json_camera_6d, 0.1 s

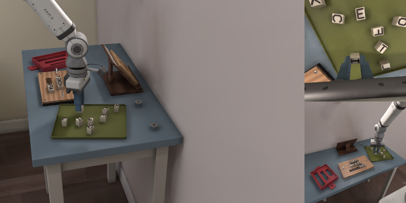R -251 14 1354, -5 87 49, -17 48 -86, 19. Base. Camera 1596, 5 -87 -49
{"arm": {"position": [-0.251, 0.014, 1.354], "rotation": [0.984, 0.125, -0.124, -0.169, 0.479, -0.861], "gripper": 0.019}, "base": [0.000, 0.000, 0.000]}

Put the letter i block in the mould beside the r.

{"arm": {"position": [-0.258, -0.010, 1.353], "rotation": [0.972, 0.155, -0.176, -0.229, 0.471, -0.852], "gripper": 0.009}, "base": [0.000, 0.000, 0.000]}
